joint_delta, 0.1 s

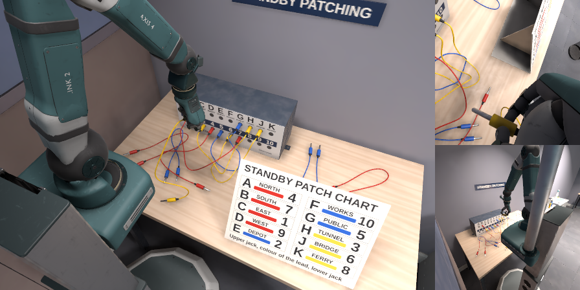R joints 14 8 138 37 96, 380 -49 337, 17 57 -80, -31 -74 -60, 2, tips 20 34 106, 18 57 108, 6 45 63. Torso joints 792. Base. Camera -149 -433 963, 58 30 -76, 42 -91 -5

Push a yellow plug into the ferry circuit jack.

R541565494375474498t502521488i505479484m500500500 B500500500
